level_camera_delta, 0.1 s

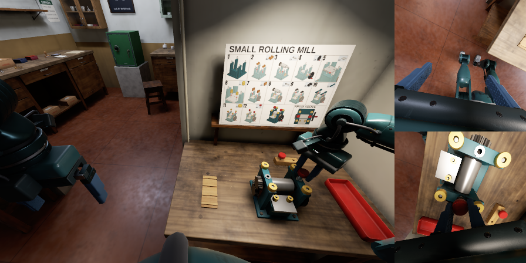R 333 385 284, 0 100 0, -47 0 88, 28. L -251 282 146, 0 100 0, 99 0 12, 110. Base. Camera 552, 0 61 79, 100 0 0

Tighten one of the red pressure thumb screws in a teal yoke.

R500501500499557500472 L500500500 B500500500
